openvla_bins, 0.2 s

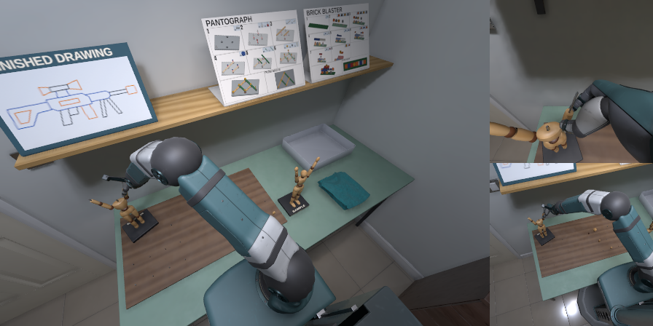R -518 124 796, -57 73 38, -18 -56 81, 5, tips 15 33 124, 16 61 125, 7 45 63. Base. Head -28 47. Camera 947, 0 -68 -73

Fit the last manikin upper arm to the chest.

127 128 129 128 127 129 0 128 128 128 128 128 128 128 128 128 128 128 128 128 128
